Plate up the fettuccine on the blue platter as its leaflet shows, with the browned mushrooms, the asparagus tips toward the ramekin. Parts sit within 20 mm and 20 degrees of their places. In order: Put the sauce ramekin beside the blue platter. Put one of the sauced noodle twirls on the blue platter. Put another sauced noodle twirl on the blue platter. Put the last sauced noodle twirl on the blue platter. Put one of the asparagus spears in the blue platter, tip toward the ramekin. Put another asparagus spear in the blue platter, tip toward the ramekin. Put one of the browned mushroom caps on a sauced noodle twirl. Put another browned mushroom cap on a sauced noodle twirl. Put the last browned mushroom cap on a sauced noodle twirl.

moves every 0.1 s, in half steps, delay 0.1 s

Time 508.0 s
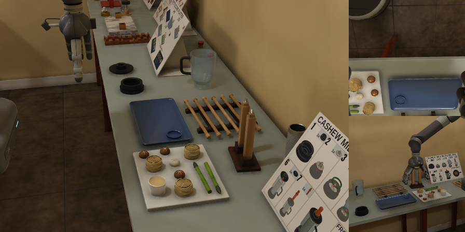C529 R418645593500600500485500599152t500408676i530590678m500590678r470590678e397526511

hold
B504500505
B516500518
B531501534
R504502501 B543502549
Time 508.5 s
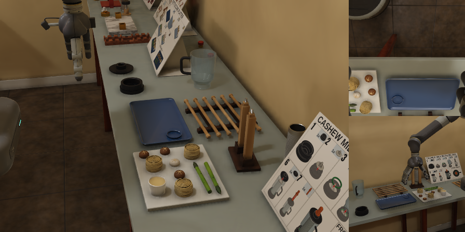C529 R418645598500600500480500598152t500408676i530590678m500590678r470590678e402526514

B552503558
R496500501 B556503563
R499500501 B556503562
B552503558
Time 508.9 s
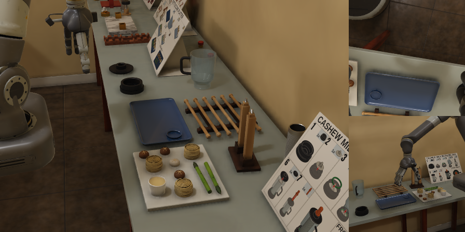C529 R417645611500600500464500593152t500408676i530590678m500590678r470590678e412526524

B543502548
B530501532
R499498499 B514501516
R500498497
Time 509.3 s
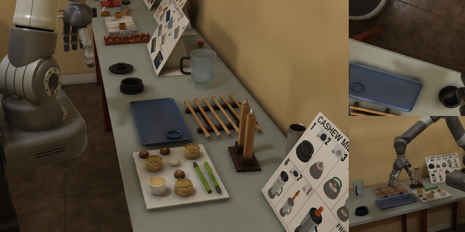C529 R415645621500600500452500588152t500408676i530590678m500590678r470590678e423526536

R500498497
hold
hold
R511504489t500505500i500494500m500494500r500494500 B500500500
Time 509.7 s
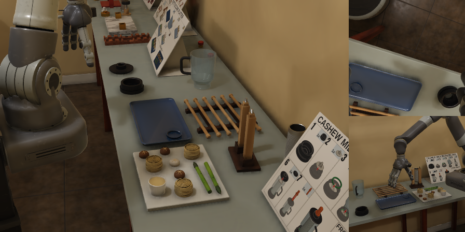C529 R415645621500600500452500588152t500408676i530590678m500590678r470590678e423526536

R522510471t500512500i500488500m500488500r500488500
R539516454500502500500i500489500m500489500r500489500
R553522443t500509499i500490499m500490499r500490499
R560526433500502500500t500507499i500489499m500489499r500489499
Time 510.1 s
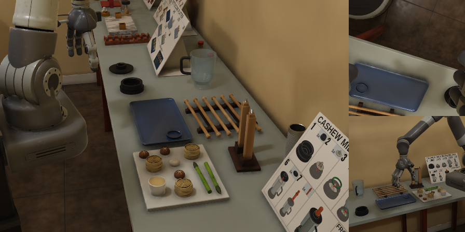C529 R423648612500600500453500588133t500420676i530576678m500576678r470576678e424523530

R564528426500502500500t500507500i500489500m500489500r500489500
R567530423500502500500t500507500i500488500m500488500r500488500
R567530423t500507500i500488500m500488500r500488500
R564530423499502499500t500508500i500488500m500488500r500488500
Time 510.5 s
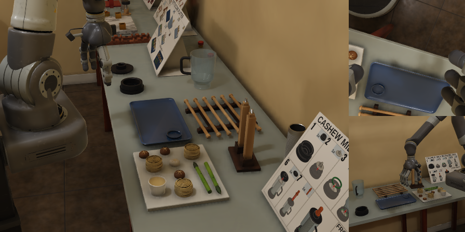C529 R436654598500600501454499589113t500427676i530563678m500563678r470563678e426521524

R563528421t500509499i500488500m500488500r500488500
R561530420500502500500t500510499i500488500m500488500r500488500
R561530420500504500500t500510500i500495500m500495500r500495500
R560530419t500511500i500495500m500495500r500495500
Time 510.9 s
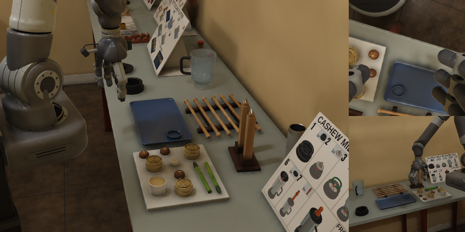C529 R451662578500600501456499590087t500438676i530548678m500548678r470548678e428519516

R557528419t500511500
R554528416499502499500t500511500
R553530414t500502500i500497500m500497500r500497500
R551530413499502499500t500508499i500494499m500494499r500494499
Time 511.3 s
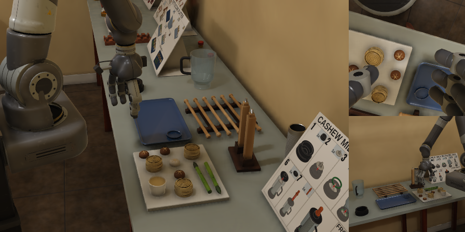C529 R462667562500600501457499590074t500449676i530546678m500546678r470546678e430519513

R548530413t500502500i500499500m500499500r500499500
R546530410499504499500t500509499i500498500m500498500r500498500
R544530409t500501500i500503500m500503500r500503500
R543532410
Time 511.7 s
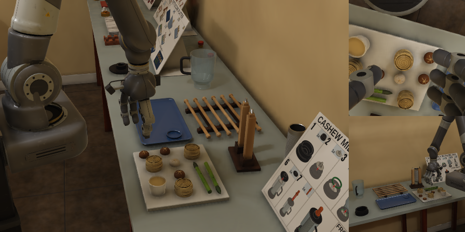C529 R473674542500600500459499591065t500454675i530543678m500543678r470543678e435519509

R540536410499502499500
R540542413
R539548417499502499500
R533554429
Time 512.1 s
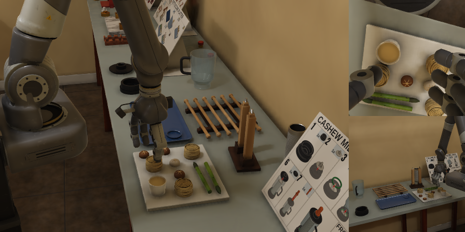C529 R483685521500600500460499592069t500453675i530545678m500545678r470545678e450523505

R526558445
R515552467
R507538484
R501520496
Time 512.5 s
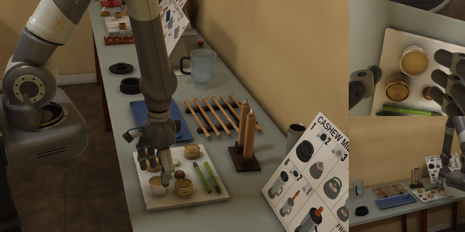C529 R486695513500600500460500592069t500453675i530545678m500545678r470545678e462529503

hold
hold
hold
R496494504500502500500
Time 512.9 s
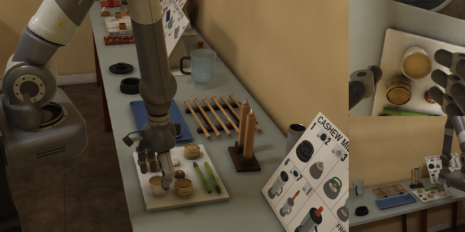C529 R486696512500600500460500592069t500453675i530545678m500545678r470545678e464531505

R493490510
R489492514
R490496516
R494500509
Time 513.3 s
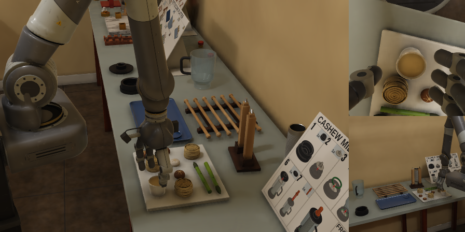C529 R484695515500600500461500592069t500453675i530545678m500545678r470545678e462530506

R497500503
hold
R500500500
R500502500
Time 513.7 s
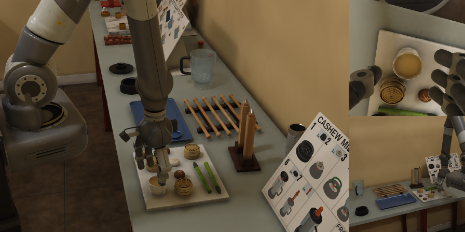C529 R484695515500600500461500592069t500453675i530545678m500545678r470545678e462530507

R501514501
R503528503500498503500
R503540503
R501542501
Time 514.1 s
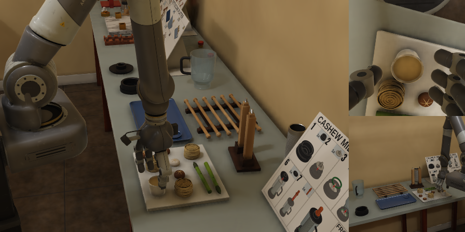C529 R484699516499600500460500592069t500453675i530545678m500545678r470545678e465532508

R500534500
R500524500
hold
R499504499
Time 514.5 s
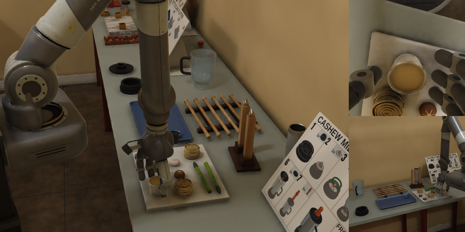C529 R484706516499600500460500592069t500453675i530545678m500545678r470545678e473539511

hold
R500500500t500504500i500496500m500496500r500496500
Rt500512500i500488500m500488500r500488500
hold
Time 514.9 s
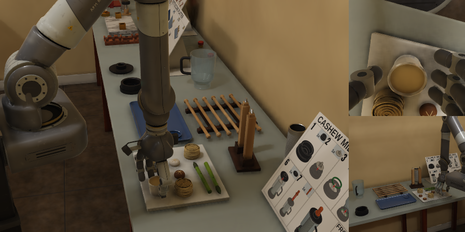C529 R484706516499600500460500592061t500457676i530541678m500541678r470541678e473539511

Rt500512500i500488500m500488500r500488500
Rt500501500i500500501m500500501r500500501
Rt500503499i500501500m500499500r500501500
Rt500506498i500500499m500497499r500500499
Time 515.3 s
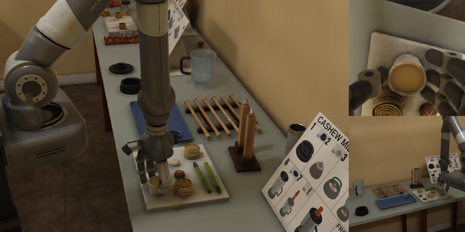C529 R484706516499600500460500592049t500463676i530534678m500536679r470534678e473539511

Rt500508498i500498499m500496499r500498499
Rt500509498i500495499m500493498r500495499
Rm500492499
Rt500507499m500490498
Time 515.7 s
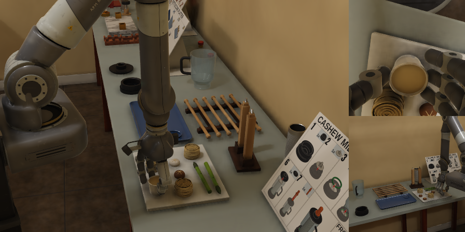C529 R484706516499600500460500592047t500466675i530531677m500537678r470531677e473539511

Rt500507499i500498500r500498500
Rm500489498
R500496500
R500484500500500497500
R499468501
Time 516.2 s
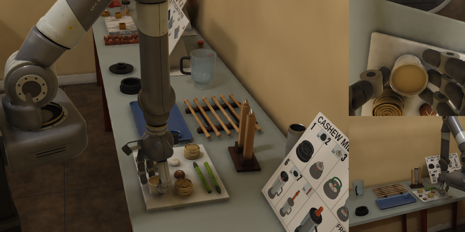C529 R484706516499600500460500592047t500467675i530529677m500537678r470529677e473539511

R500446508
R502434521500502500500
R508448555e445468516
R512472590e468492547
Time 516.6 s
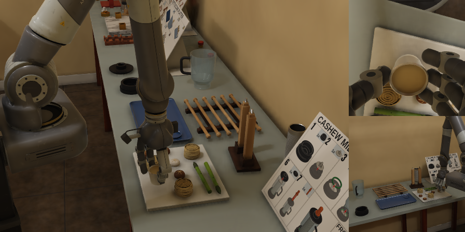C529 R485695518501600500460500592047t500467675i530528677m500537678r470528677e462530508

R517490609499502501500e484508560
R516498610500504500500e492514559
R513498607501504501500e496518558
R515498607501504501500e496520555
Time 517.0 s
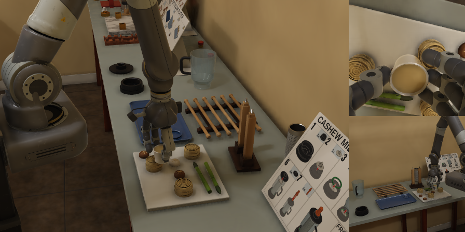C529 R488692540501600499462501593047t500467675i530528677m500537678r470528677e457531520

R517500609
R517500609501502499500
R515498607501504499500
R514500609
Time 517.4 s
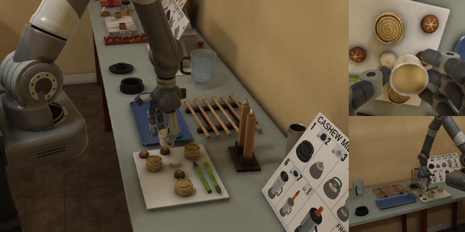C529 R491692564500600499464501593047t500467675i530528677m500537678r470528677e456535533

R515502607501504499500
R515504604
R514506600503502500500
R512512590503502500500
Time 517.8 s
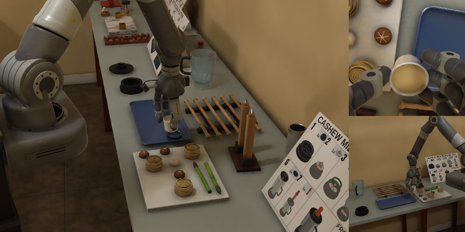C529 R494692587500600499467501594047t500467675i530528677m500537678r470528677e456543545

R508520564
R505522538
R503514514
hold
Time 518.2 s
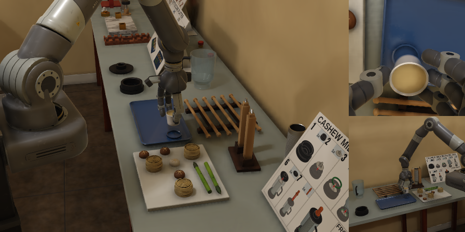C529 R496696602500600500468500595047t500467675i530528677m500537678r470528677e457551553

hold
hold
R501506493500502500500
R503514486
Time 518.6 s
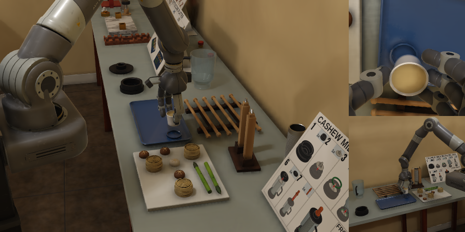C529 R496697603500600500468500595047t500467675i530528677m500537678r470528677e458551553

R503528486
R501536493
R501534499
R501524501
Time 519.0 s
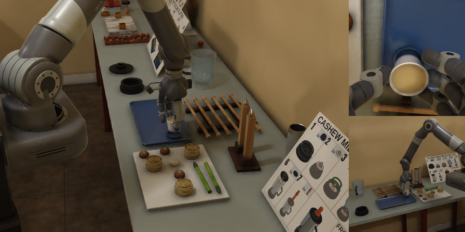C529 R497703600500600500469500595047t500467675i530528677m500537678r470528677e460555555

R500518500
R500514500t500506499i500499500m500491498r500499500
R499508499t500502500m500497500
Rt500499500i500501500m500501500r500501500
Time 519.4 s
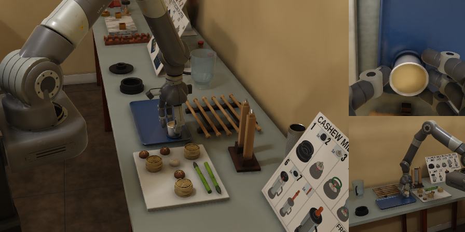C529 R497707601500600500469500595047t500467675i530528677m500537678r470528677e461557556

Rt500498500i500503500m500502500r500503500
Rt500496500i500505500m500503500r500505500
Rt500495500i500505500m500504500r500505500
R500500500t500490500i500512501m500508500r500512501
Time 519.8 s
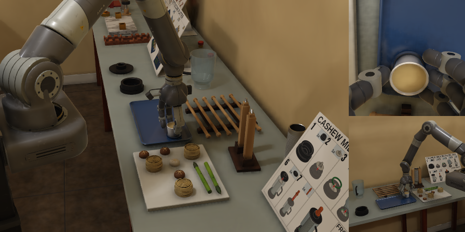C529 R497707600500600500469500595052t500464676i530530677m500539679r470530677e461557556

Rm500504500
Ri500508501m500501500r500508501
hold
Ri500502500r500502500
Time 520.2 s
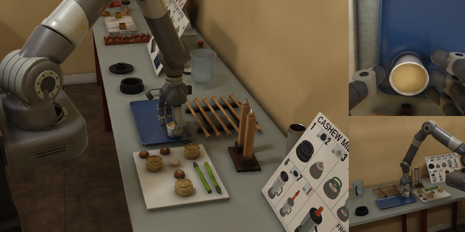C529 R497708601500600500469500595065t500456676i530541678m500545679r470541678e461557556

hold
Rm500499499
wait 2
R500484500499500501500
R500466497499498501500t500496500i500503500m500503500r500503500
R497450483
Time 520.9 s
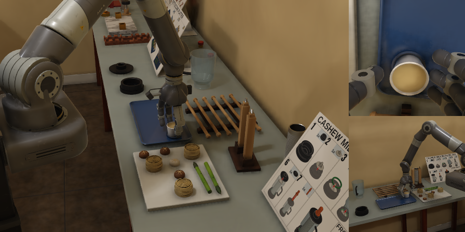C529 R497705601500600500469500595065t500455676i530543678m500543678r470543678e460555555

R488446463t500497500
R481460434
R473480407m500501500
R470494396e488458455
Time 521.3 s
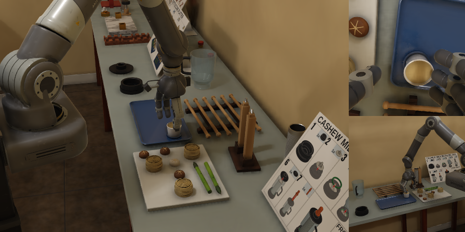C529 R494696590500600500468500595071t500452676i530546678m500546678r470546678e457544545

R468498396e491464458
R468500396e495468456
R470500396
R470502401
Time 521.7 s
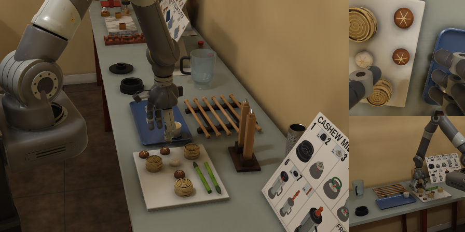C529 R488695569500600500468500595071t500452676i530546678m500546678r470546678e456538538

R472502411
R479504432
R487506453
R494506477
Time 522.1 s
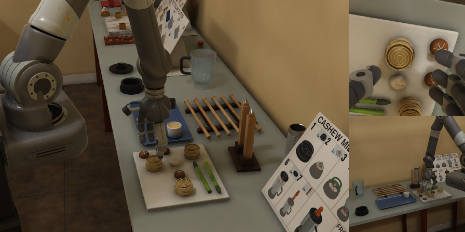C529 R482696550500600500468500595071t500452676i530546678m500546678r470546678e457534529

hold
hold
hold
R501514499
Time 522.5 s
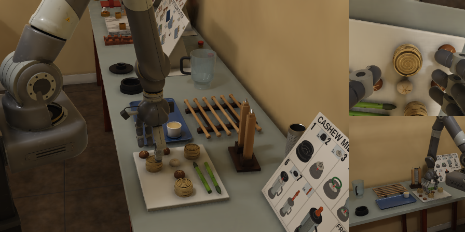C529 R481697547500600500468500595071t500452676i530546678m500546678r470546678e457534528

R501532499
R501542499
R501544501
R500536500
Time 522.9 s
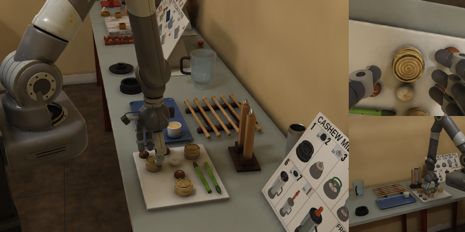C529 R481702547499600499468500595071t500452676i530546678m500546678r470546678e461538531

R500526500
R500514500
hold
hold
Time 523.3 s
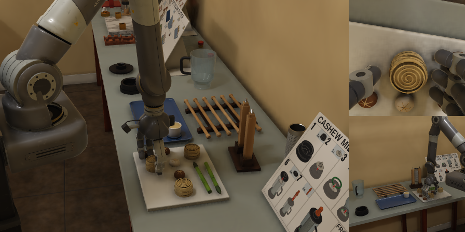C529 R481709547500600500468500595071t500452676i530546678m500546678r470546678e466543535

Rt500504500i500496500m500496500r500496500
Rt500512500i500488500m500488500r500488500
Ri500488500r500488500
Rt500512500i500488500m500488500r500488500
Rt500502500i500499500m500499500r500499500
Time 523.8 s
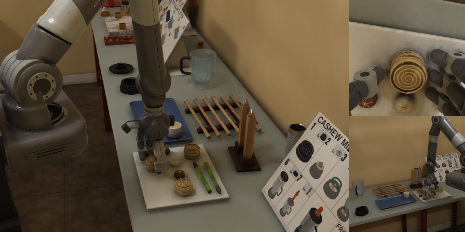C529 R481709547500600500468500595054t500460676i530537678m500537678r470537678e465543535

Rt500503500i500501500m500499500r500501500
Rt500505498i500500499m500497499r500500499
Rt500506498m500496499
Rt500508499i500496500m500493499r500496500
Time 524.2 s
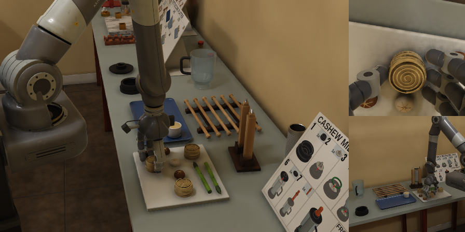C529 R481709547500600500468500595050t500463675i530533677m500537678r470533677e465543535

Rt500506499i500497500r500497500
Rm500492499
Rt500506499i500498500m500491499r500498500
hold
R500498500t500507499
R500486500
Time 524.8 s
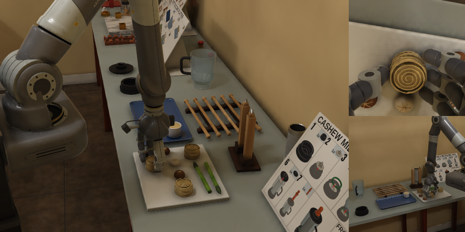C529 R481708547500600500468500595049t500464675i530529678m500537678r470529678e466543535

R499470499501502499500
R499448499i500499500m500489498r500499500
R501432504
R507430532499506501500
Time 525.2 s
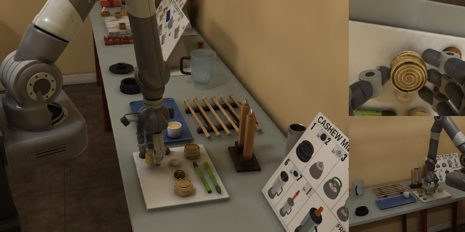C529 R482698548501600501469500595049t500465676i530529677m500537679r470529677e458534528

R511442564499514501500
R514466589500524500500
R517488600500532500500
R518498602499536501500e485526564
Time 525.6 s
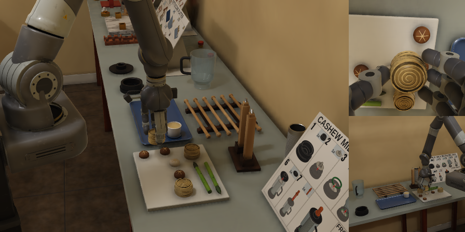C529 R484690565500600500486500599049t500465676i530528677m500537679r470528677e451533534

R518498602500538500500
R517498603501538499500
R518500602501538499500
R520500600500538500500
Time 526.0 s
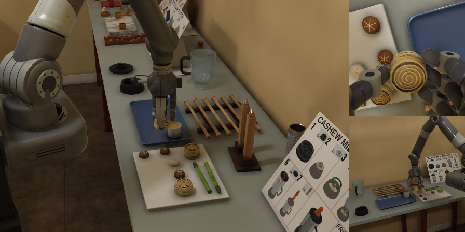C529 R488689587500600499515500599049t500465676i530528677m500537679r470528677e448540547

R518500602500540500500
R517502603503538500500
R517508600504538499500
R517518586501536499500
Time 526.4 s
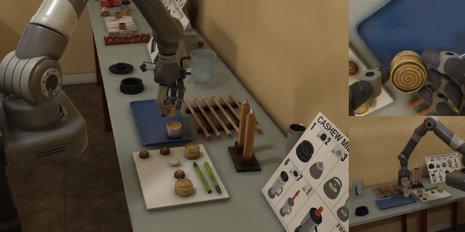C529 R492690610500600500544500590049t500465676i530528677m500537679r470528677e446550560

R512528571501532499500
R506536540501522499500
R503534511501512499500
R503520497
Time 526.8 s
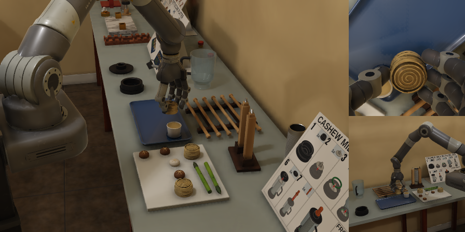C529 R494697620500600499559501580049t500465676i530528677m500537679r470528677e446560568

R500506497
hold
hold
R500516497501500501500
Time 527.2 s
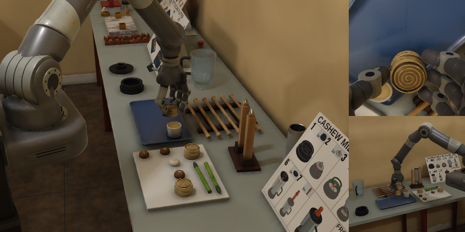C529 R494698620500600500560500580049t500465676i530528677m500537679r470528677e446560568

R500534497
R501542499
R500540500
R499532499
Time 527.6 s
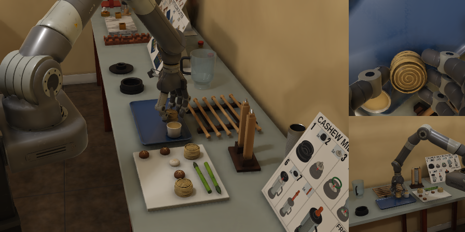C529 R494707620500600500560500580049t500465676i530528677m500537679r470528677e448565570

R500524497t500505499m500492498
Rt500502500m500497500
R500502500t500499500i500501500m500501500r500501500e493504504
Rt500498500i500503500m500502500r500503500e493502504
